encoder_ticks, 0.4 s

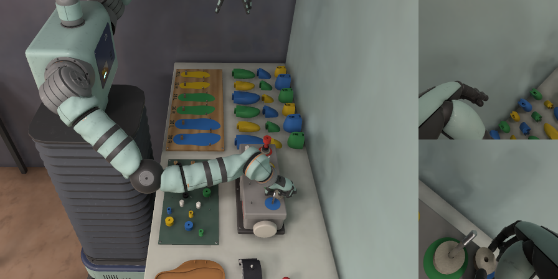R joints 41 33 -21 65 53 -69 41, 620 -299 953, 0 10 -100, 100 -9 0, 17, tips 14 18 90, 14 58 91, 5 37 56. L joints 112 66 -75 106 118 -100 98, 471 143 1347, 0 0 -100, -100 0 0, 81, tips 13 10 103, 18 -89 104, 3 -90 105. Torso joints 379. Base. Camera 411 -997 1873, -1 72 -70, 100 1 0
2510,2425,1807,2784,2653,1268,2520,17,14,18,90,14,58,91,5,37,56,3321,2798,1192,3259,3390,905,3157,81,13,10,103,18,-89,104,3,-90,105,379,0,0,2048

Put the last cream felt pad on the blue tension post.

2518,2438,1818,2821,2675,1215,2546,14,13,19,89,15,54,90,5,37,55,3321,2798,1192,3259,3390,905,3158,81,13,10,103,18,-89,104,3,-90,105,379,0,0,2048
